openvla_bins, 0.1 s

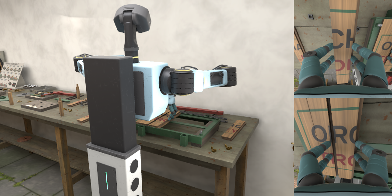R 105 100 1405, -11 93 35, 83 28 -49, 56, tips 19 -36 131, 19 37 131, -19 37 131, -19 -36 131. L -83 -29 1573, 4 97 26, 84 11 -53, 38, tips 19 27 130, 19 -28 131, -19 -28 131, -19 27 131. Base. Camera 1357, -4 -97 -25

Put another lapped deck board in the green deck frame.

128 128 128 128 128 128 128 128 128 128 128 128 128 128 128 128 128 128 128 128 128 128 128 128 128 55 128 128 128 128 128 128 128 128 128 128 128 128 128 128 128
